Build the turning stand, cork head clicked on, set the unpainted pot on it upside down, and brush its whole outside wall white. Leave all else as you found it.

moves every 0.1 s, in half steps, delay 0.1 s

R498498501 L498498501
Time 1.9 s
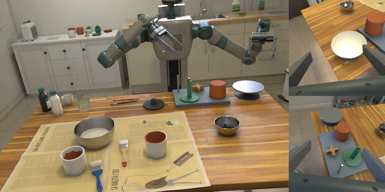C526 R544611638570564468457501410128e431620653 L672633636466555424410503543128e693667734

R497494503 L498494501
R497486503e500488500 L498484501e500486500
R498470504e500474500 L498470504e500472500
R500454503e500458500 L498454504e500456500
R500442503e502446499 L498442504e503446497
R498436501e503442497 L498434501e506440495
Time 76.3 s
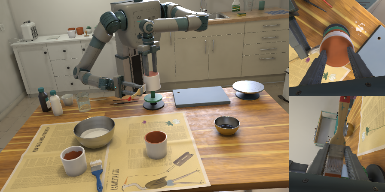C526 R483650580584502445496600497039e377651685 L500634601500600501568499574052e576572636

L501516502498372501500
L501516502500370500500
L500516500500370500500e498526501
L500516500498370501500
L500516500498372501500
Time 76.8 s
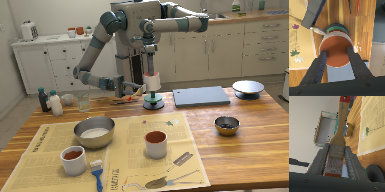C526 R483650580584502445496600497039e377651685 L500634601500600501482499598052e577574636

L501516502498372501500
L501516502498372501500
L500516500497370500500
L500516500497370500500
L500516500498372501500e500500500
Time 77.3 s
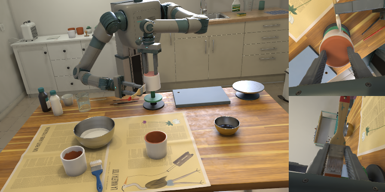C526 R483650580584502445496600497039e377651685 L500634601500600500407500537052e576577636

L500516500498372501500e503492500
L502516499498372501500
L502516499498370501500
L502516499498370501500
L503516500497370500500
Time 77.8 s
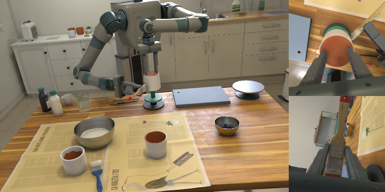C526 R483650580584502445496600497039e377651685 L500634601500600500415500448052e577575636

L501516502499372498500
L501516502499378498500
R502498506502498499500 L501516502500412500500
hold
hold
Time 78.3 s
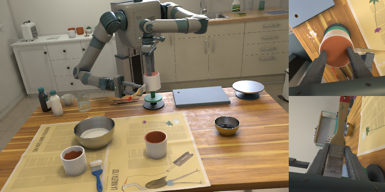C526 R483650580584502445496600497039e377651685 L500634601500600500472500404052e576576636

R504500505
hold
R501500502
R487500490500498503500
R471500472501496507500 L501512502
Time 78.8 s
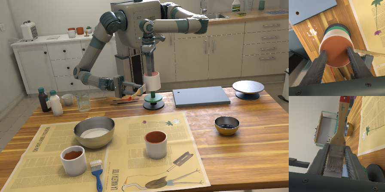C526 R483650580584502446496600497039e377651685 L500634601500600500473500404052e576576636

R467500447504494517500e461476431 L501492502
R473500426507490531500e451466390 L501474502500500500500e502468499
R480502416509490539500e449458363 L501470502500514500500e503450497
R482502412510490544500 L503474503499534498500e504454499
R481502414511490545500 L502490506500568500500
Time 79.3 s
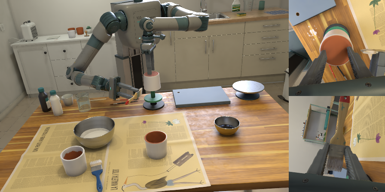C526 R478651567585519451479598500039e370646670 L500631600500600500469500405052e577573636

R480500413513488544500 L501496504500600500500
R480500413513488544500 L500498503500620500500
R479500411510488544500 L500498503500628500500
R480500413510488544500 L500498503500630500500
R479500414510488544500 L501498504500632500500
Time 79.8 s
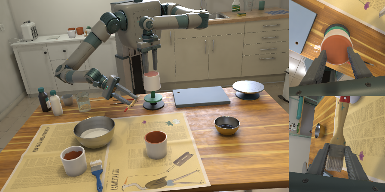C526 R475652547578549462449586505039e364633638 L500630600500600500412500452052e577569636

R478498417510488544500 L501498504498630501500
R477498418509490542500 L501500504500624503500
R475496419509490542500e552456393 L500500503501588502500
R475496419509490539500e576492404 L500498503500548500500
R476496421509488539500e596512408 L500498503
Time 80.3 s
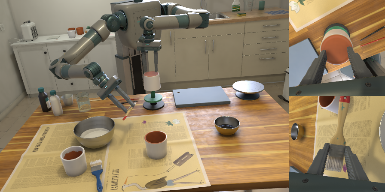C526 R470652529562574472424565505039e368615610 L500630601499600500406499534052e578569636

R478496420510488541500e603504408
R480494418510488541500
R477492415510488544500
R477496418510488544500
R476502424508488545500e602450416
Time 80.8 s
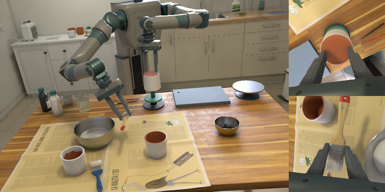C526 R464652509537592485407537500039e393612587 L500630601500600500407500537052e577568636

R477522434507488543500e601460430
R478550445507488543500
R482582463507490541500
R488608482506490536500
R491620495504492527500
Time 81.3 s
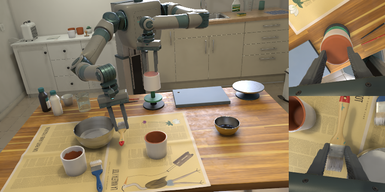C526 R460661498511599493401510495039e410607577 L500630601500600500407500537052e577568636

R494620502501494517500
R498600504499498508500
R501572504
R501540504
hold
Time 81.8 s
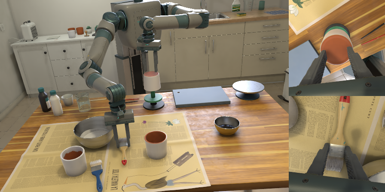C526 R459683498500600495400500492039e419612577 L500630601500600500407500537052e577568636

R500504503500500500500
hold
hold
R501496502500500500513 L501494502
L504474505
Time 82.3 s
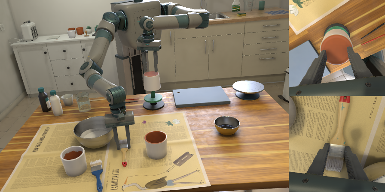C526 R459685498500600495400500492050e420613577 L500630601500600500407500537052e577568636

L508452506
L521442516494496502500
R501490504 L534446526487490503500
R501460504 L549460535481486505500
R501422504 L557472541477484506500
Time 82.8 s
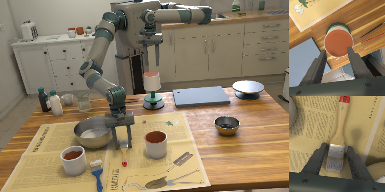C526 R460684498500600495400500491052e419613577 L505620604498600493406501533052e584562639

R500392503 L560480544478482508500
R501384507 L560482544477482506500
R497382515497500500500e478468492 L561482543478482505500
R498384525492500499500 L561484543478482505500
R495388538480500498500 L560484541479484507500
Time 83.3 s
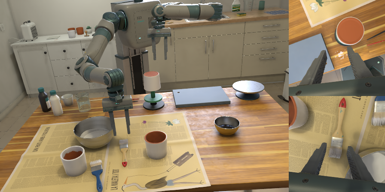C526 R460663499501600494400500491052e415606575 L516617612496597477402501521052e599561646

R496392552470498499500 L557482541479484507500
R495394566463498496500 L541486531485490504500
R496394573461498496500
R496420558469498497500 L508498506
R498456535
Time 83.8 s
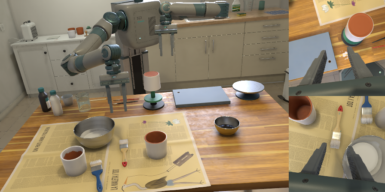C526 R458638511503595468400500491052e393601582 L525614618495594466401499513052e611561655

L501500502
hold
L501498504500498500500
hold
R500496503
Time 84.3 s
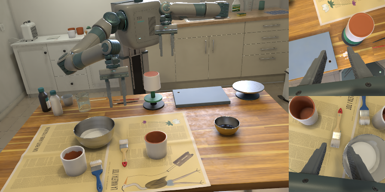C526 R458637513503594466400500490052e391601583 L525614618495594466401500512052e611561655

L500498503
hold
hold
hold
hold
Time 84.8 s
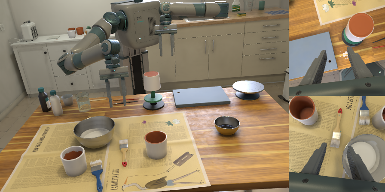C526 R458637513503594466400500490052e391601583 L525614618495594466401500512052e611561655

hold
hold
hold
hold
hold
